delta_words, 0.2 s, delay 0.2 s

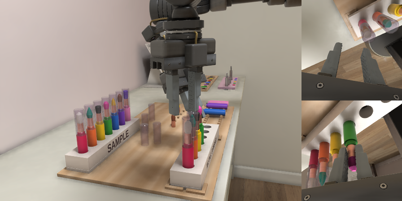R 107 194 631, 30 88 -37, 77 0 64, 14. L 57 130 478, 0 100 0, 87 0 50, 33. Base. Camera 315, -1 24 97, 100 4 0

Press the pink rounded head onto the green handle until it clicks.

R down 4 ccw 1 open 14 L right 0 B500500500
